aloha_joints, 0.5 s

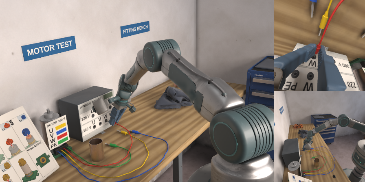R joints 27 66 59 27 35 -48, 778 -316 878, 44 6 -90, -2 100 6, 11. Torso joints 235. Camera -140 625 1498, 59 -74 -33, -80 -60 -6
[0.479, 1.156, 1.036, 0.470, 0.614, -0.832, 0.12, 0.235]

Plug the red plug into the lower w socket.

[0.463, 1.233, 0.869, 0.411, 0.690, -0.747, 0.00, 0.235]
